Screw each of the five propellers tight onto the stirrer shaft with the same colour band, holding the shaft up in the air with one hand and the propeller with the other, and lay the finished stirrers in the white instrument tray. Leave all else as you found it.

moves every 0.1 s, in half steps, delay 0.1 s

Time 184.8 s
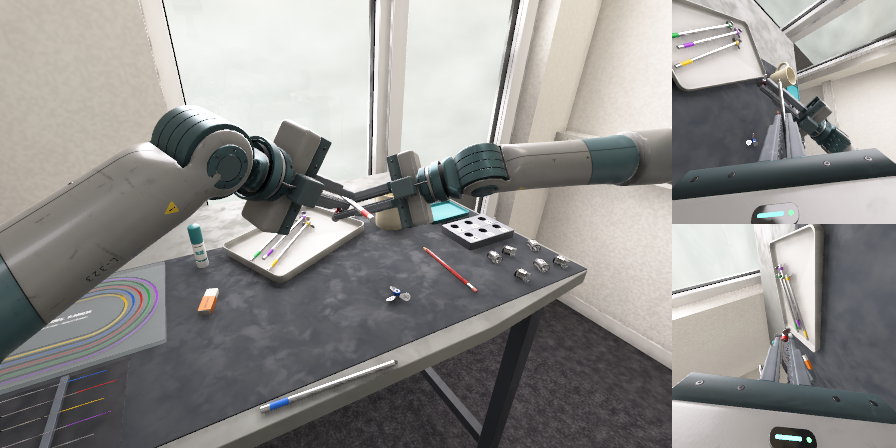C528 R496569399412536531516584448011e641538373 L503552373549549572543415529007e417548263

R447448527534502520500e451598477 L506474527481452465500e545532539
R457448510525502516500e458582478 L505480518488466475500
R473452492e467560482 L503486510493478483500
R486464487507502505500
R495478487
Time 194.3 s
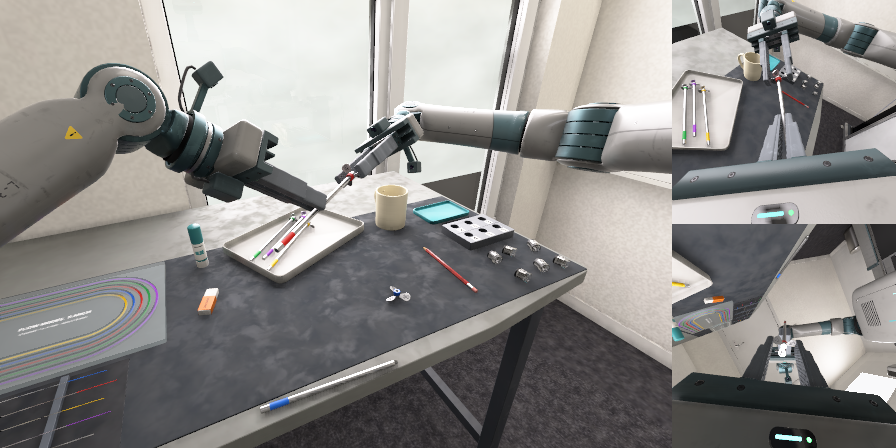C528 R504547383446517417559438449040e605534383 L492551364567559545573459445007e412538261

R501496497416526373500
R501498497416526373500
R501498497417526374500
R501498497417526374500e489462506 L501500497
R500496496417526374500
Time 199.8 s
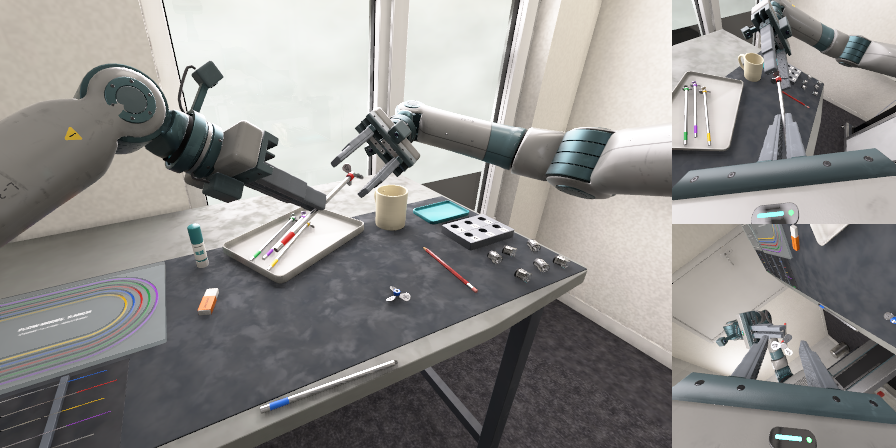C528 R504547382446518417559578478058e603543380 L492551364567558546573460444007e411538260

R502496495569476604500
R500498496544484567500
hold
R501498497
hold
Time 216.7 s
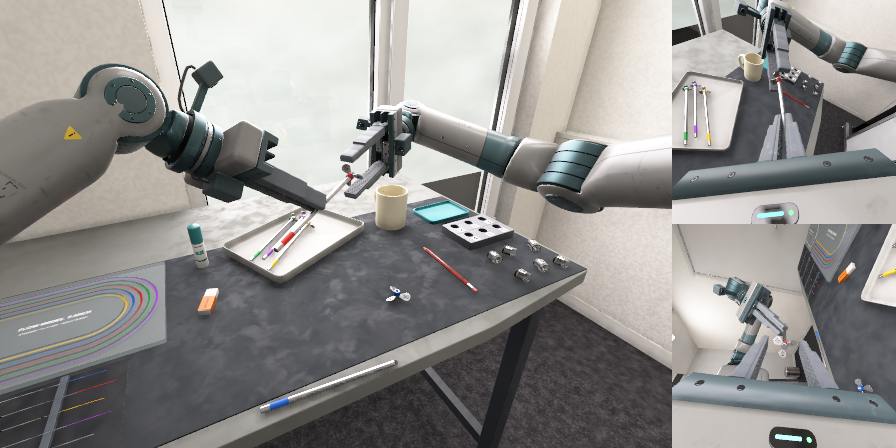C528 R503547382447518417508598516058e599548378 L492551364567558546573460444007e411537260

hold
hold
hold
R501498497485504476494
R501498497460512440500
R501498497438520404500
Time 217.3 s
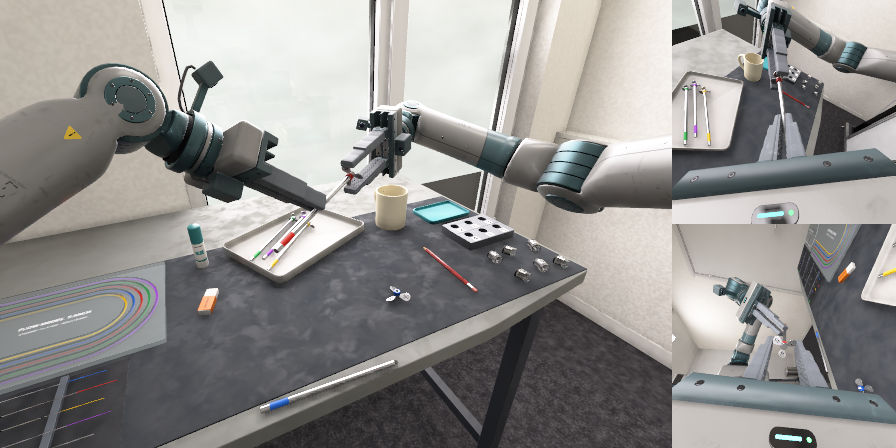C528 R503547382447518417511598514040e599548378 L492551364567558546573460444007e411537260

R501496497425524384500
R501496497421526377500e512462514
R500496496419528374500
R500498496418528372500
R500498496418528372500
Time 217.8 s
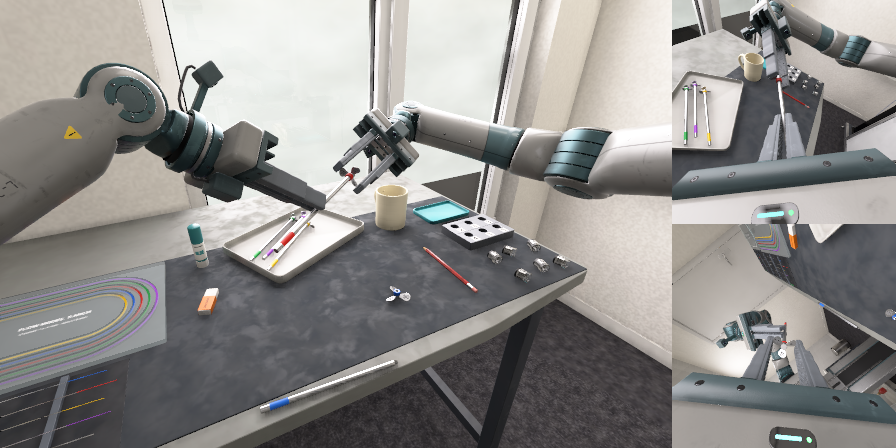C528 R503547382447517417572562467040e602542380 L492551364567558546573460445007e411537260

R501498497418528372500
R501498497419526374500
R501498497419526374500e500458512
R500498496416526373500
R500498496416526373500
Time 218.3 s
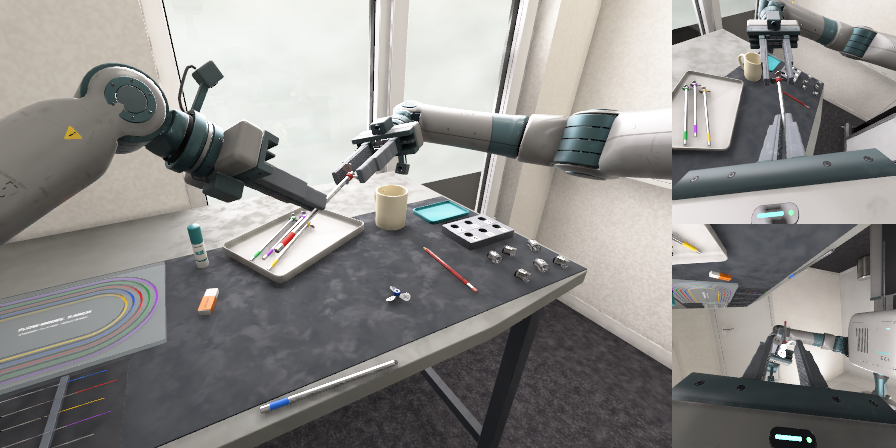C528 R503547382446518417575465444040e605535382 L492551364567559546573460445007e411537260

R500498496416526373500
R500498496416526373500
R501496497418526372500e492460507
R501496497418526372500
R501496497418528372500e490458508
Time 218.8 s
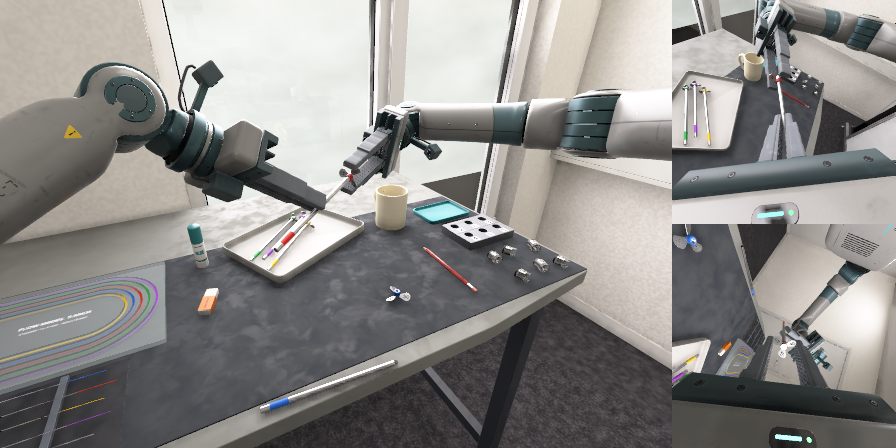C528 R503548382447518417503403477040e606528384 L492551364567559546573460445007e411537260

R500496496417528374500
R500496496417528374500e489460506
R500496496417528374500
R501498497418528372500
R499498498418528372500
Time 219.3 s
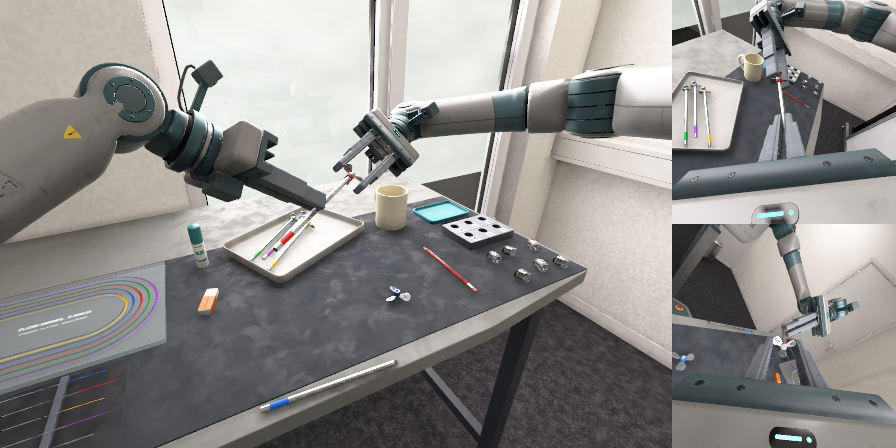C528 R503547382447518417429438533040e605519385 L492551364567558546573460444007e411537260

R499498498418528372500e480458504
R501498497418528372500
R501496497419526374500
R501496497419526374500
R501496497416526373500e471462502 L501498497500502500500
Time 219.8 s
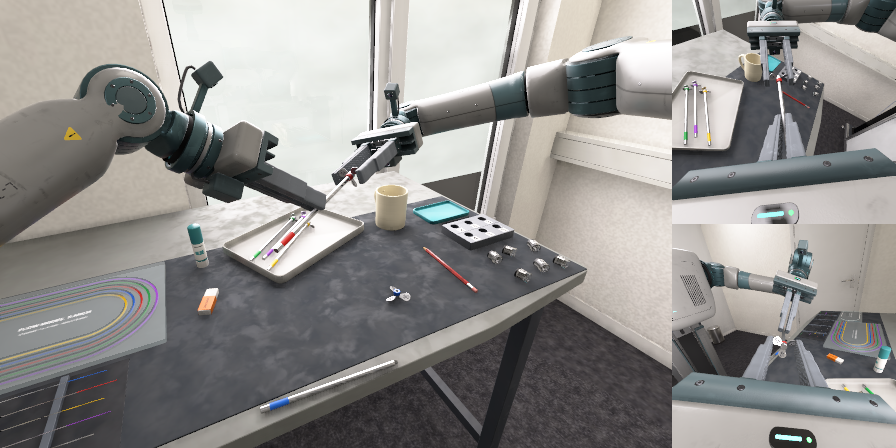C528 R503547382446518417425536556040e604511386 L492551364567558546573460445007e411538260

R500496496416526373500
R502496495416526373500
R502496495432520398500
R500496496455512436500
R501496497
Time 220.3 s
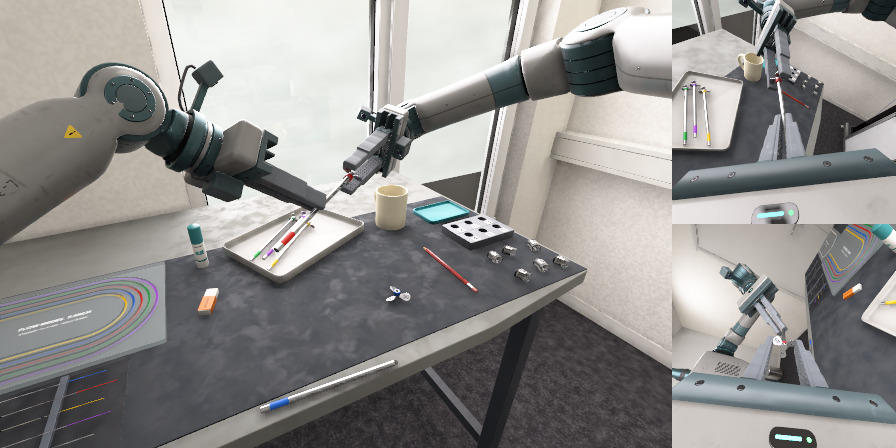C528 R503548382447519418495597525040e600502386 L492551364567558546573460444007e411537261

R501496497490502490500
hold
hold
R500496496498500501518
hold
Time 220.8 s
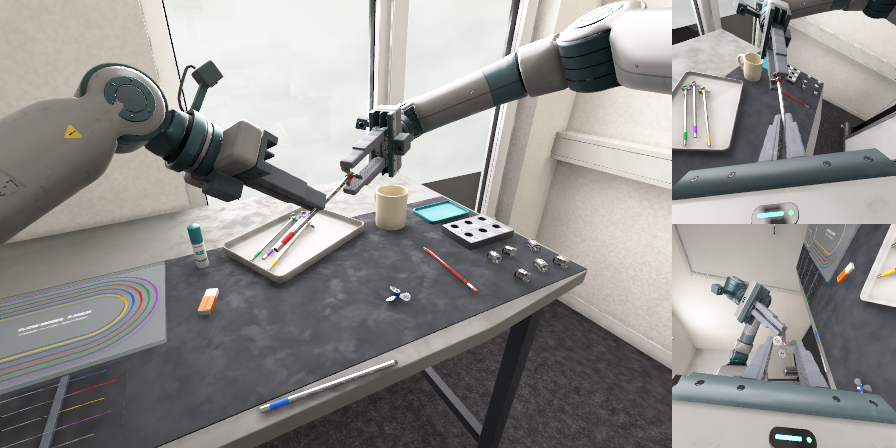C528 R503548382447519417509598516040e599501386 L492551364567558545573460444007e411537261

hold
hold
R501498497
R501498497515494524500
R501498497538486561500e497520499
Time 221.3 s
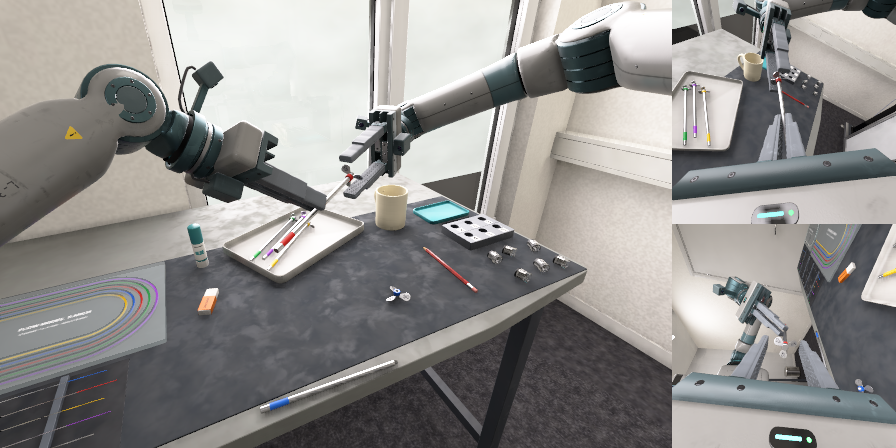C528 R503547382447518417509598516058e599502386 L492551364567558546573460444007e411537261

R501498497562478596500
R503498496574474617500
R503498496580472625500
R503498496581472626500
R501498497581472626500
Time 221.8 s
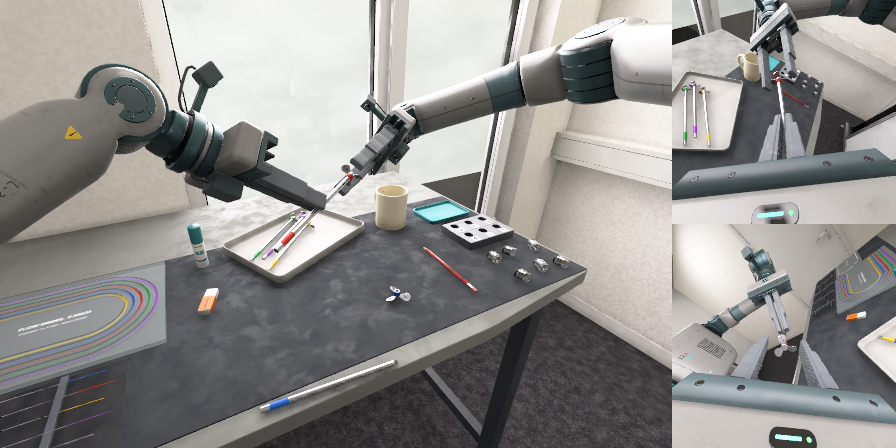C528 R503547382448518417452575546058e601507386 L492551364567558546573460444007e411537261

R501498497582472628500e502540499
R501498497582472628500
R501498497582472628500
R501498497582472628500
R501498497581472626500
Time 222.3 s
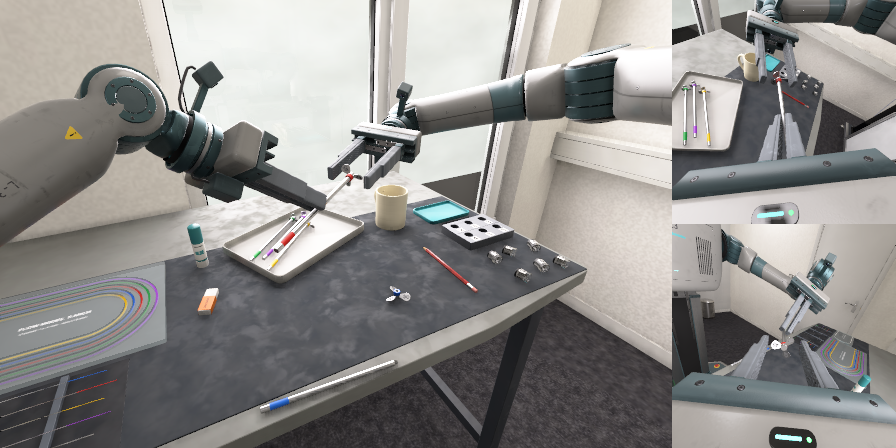C528 R503547382448519417415482549058e604515386 L492551364567558546573460444007e411538261

R501498497583472626500
R501498497583472626500
R499498498582472628500e497536495
R499498498582470628500
R499498498582470628500
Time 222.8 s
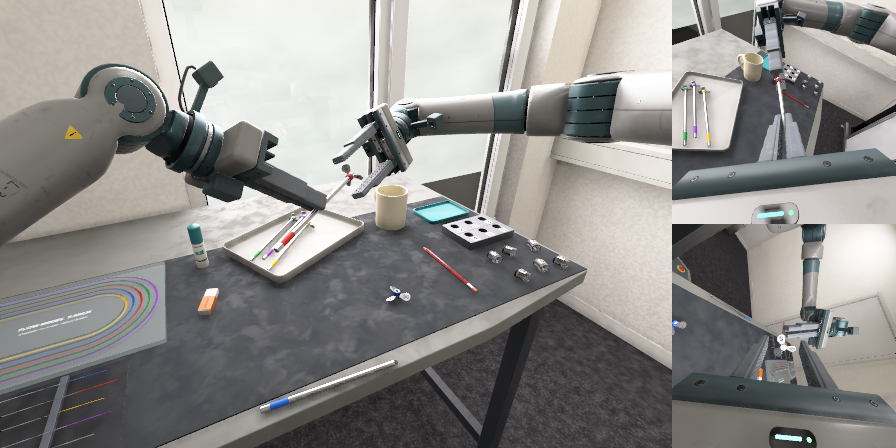C528 R503547382448520417461408502058e606523385 L492551364567558546573460444007e411538261

R499498498582472628500
R501498497582472628500
R501498497581472626500
R501498497581470626500
R501498497581470626500e483540489
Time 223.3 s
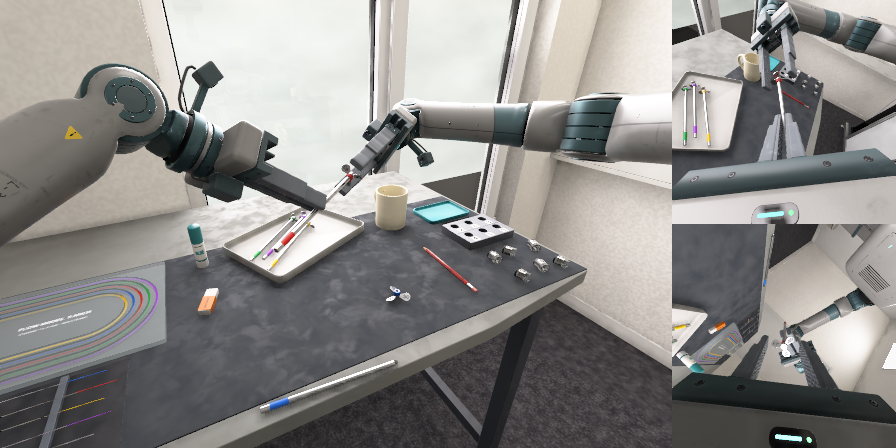C528 R503547382446520418547426452058e606531383 L492551364567558546573460444007e411538261

R501498497582470628500
R500498496582472628500
R500498496582472628500
R501496497582472628500
R501496497582470628500e474532489
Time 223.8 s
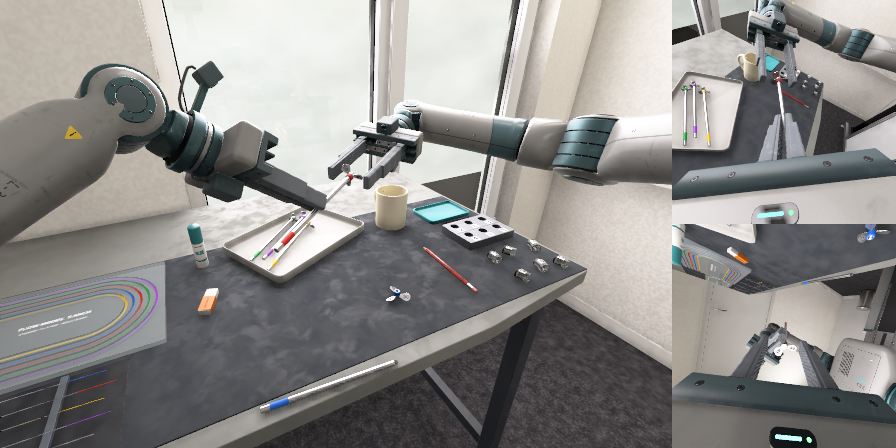C528 R503548382446518418584518449058e604539381 L492551364567558546573460444007e411538261

R501496497583470626500
R500498496583470626500
R501498497581472626500
R500498496567476605500
R501498497
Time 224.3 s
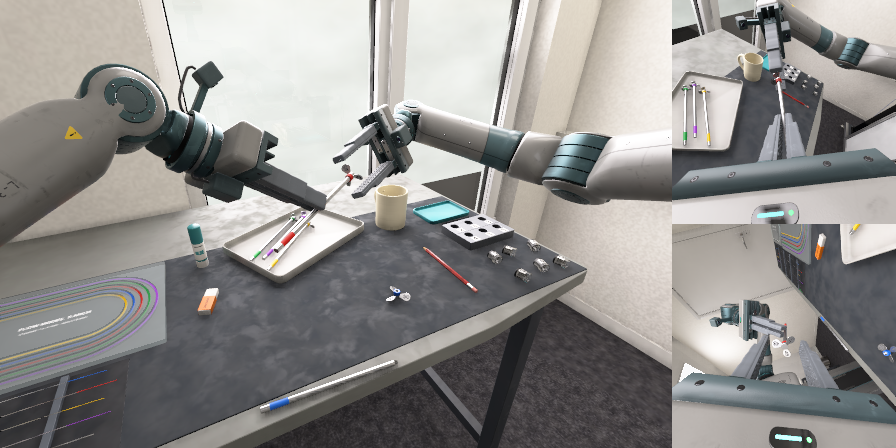C528 R503547382447518417537593496058e600546379 L492551364567558546573460444007e411538261

R501496497522492531500
R501498497
hold
hold
R501498497500500500476
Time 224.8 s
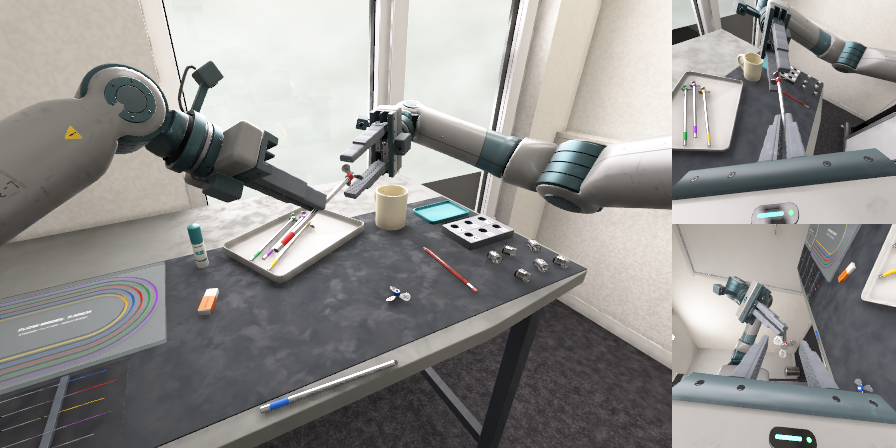C528 R503547382447518417508598516058e599548378 L492551364567558546573460444007e411538261

hold
hold
hold
R500498496500500500494
R500498496485506476500
R500498496461514442500
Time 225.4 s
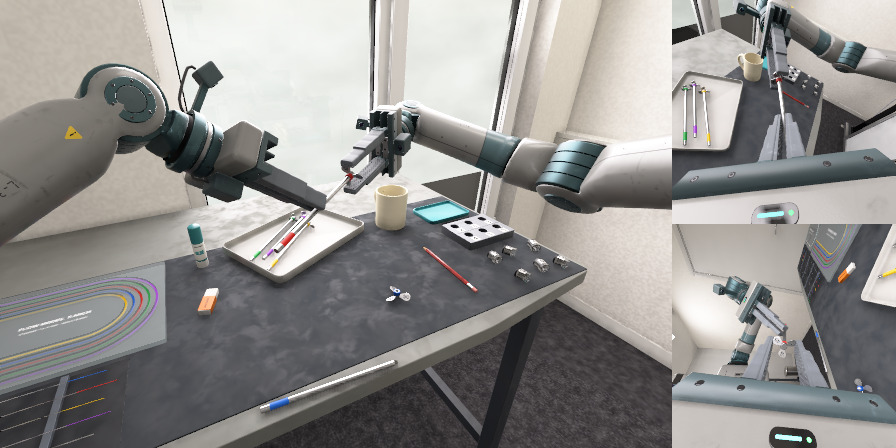C528 R503547382447518417509598516040e599548378 L492551364567558545573460444007e411538261

R501498497441520409500
R501496497430524390500e509466513
R501496497424526382500
R500496496422526379500
R500498496422526379500
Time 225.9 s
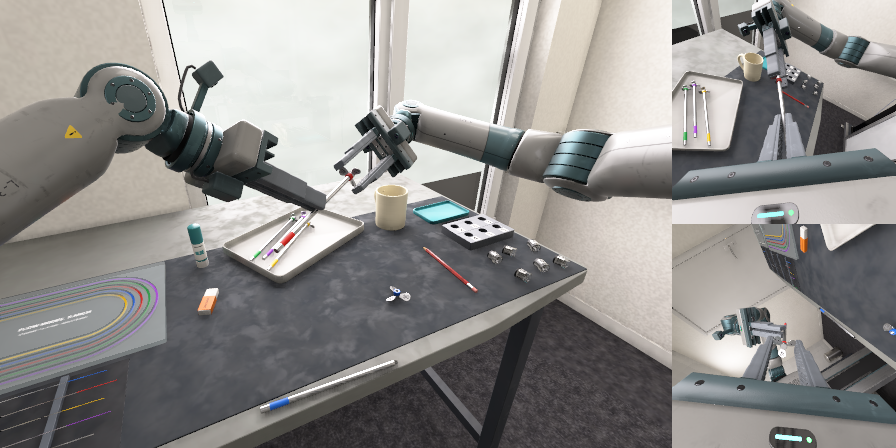C528 R503547382447518417565572474040e601544380 L492551364567559545573460444007e411538261

R500498496422526379500e504462511
R500498496421526377500
R500498496421526377500
R500498496421526377500 L501496497502500499500
R500498496421526377500
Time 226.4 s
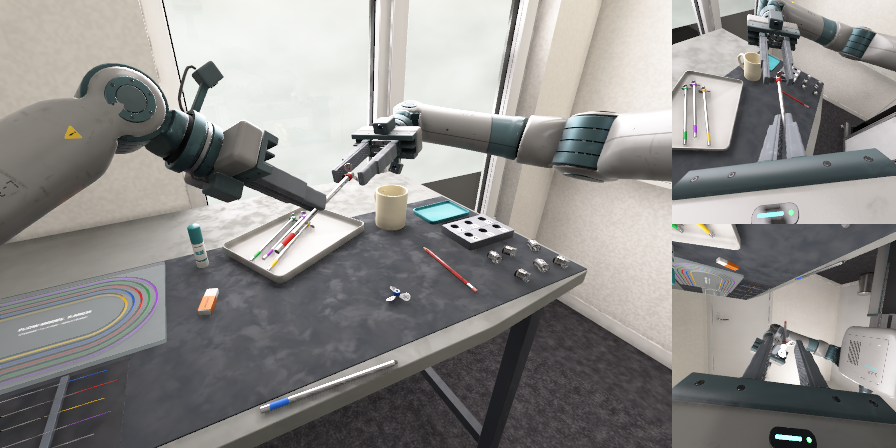C528 R503547382447518417581482444040e604537382 L492551364567559546573460445007e411537260

R500498496421524377500e494460510
R502498495421524377500
R502498495422524379500
R501498497422526379500
R501498497422526379500
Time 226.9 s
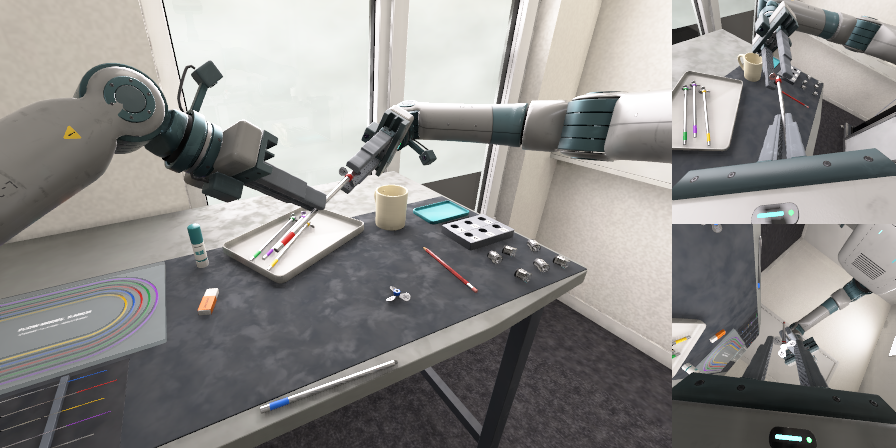C528 R503547382447518417522409466040e605529384 L492551364567558546573460444007e411538260

R501496497421526377500
R500496496421526377500e486460508
R500496496421526377500
R500496496422526379500
R500498496423526378500 L501500497
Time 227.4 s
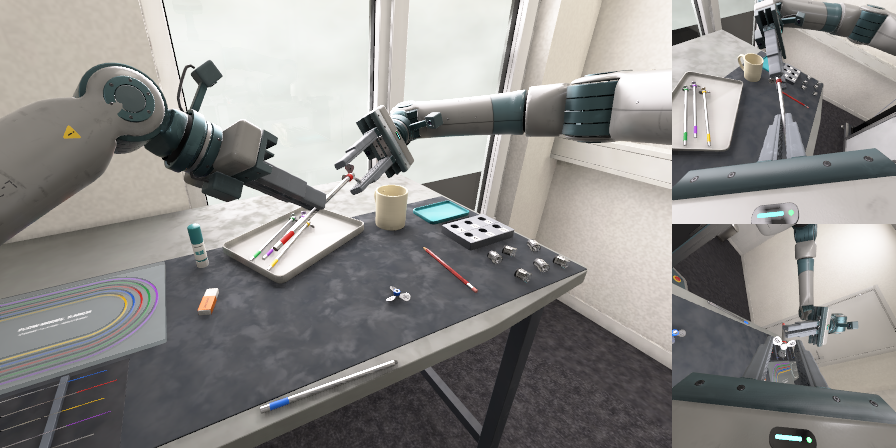C528 R503547382448518417443420519040e605522385 L492551364567558546573460444007e411537260

R499498498423526378500
R499498498423526378500e481458503
R499496498421528377500
R500496496421528377500
R500496496421526377500
